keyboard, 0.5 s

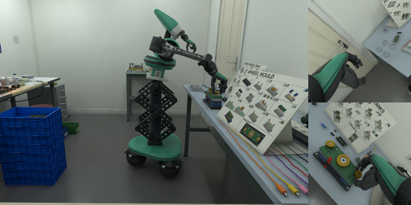R 397 259 1233, 1 100 1, 96 -1 29, 33, tips 15 23 125, 24 71 126, 6 70 125, -10 40 66, -22 39 60. L 384 40 2194, 1 100 0, -97 1 25, 36, tips 15 -21 124, 24 -72 125, 6 -73 126, -10 -40 66, -21 -39 60. Base. Camera 1164, 0 26 97, 100 -2 0

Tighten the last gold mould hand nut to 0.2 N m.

R> a1 r1 s1 k1 q53 l1 L> x1
